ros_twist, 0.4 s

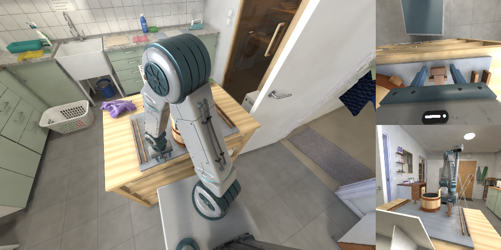R 325 162 890, 0 0 -100, -11 99 0, 58. Base. Head -18 51. Camera -4 127 1548, 60 -20 -78, -31 -95 0

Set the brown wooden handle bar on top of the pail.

twist: {linear: {x: 0.000, y: 0.000, z: 0.000}, angular: {x: 0.01, y: 0.00, z: 0.00}}
gripper: {position: 0.025}
cmd_vel: {linear: {x: 0.000, y: 0.000}, angular: {z: 0.000}}
head: {pan: 0.00, tilt: 0.00}
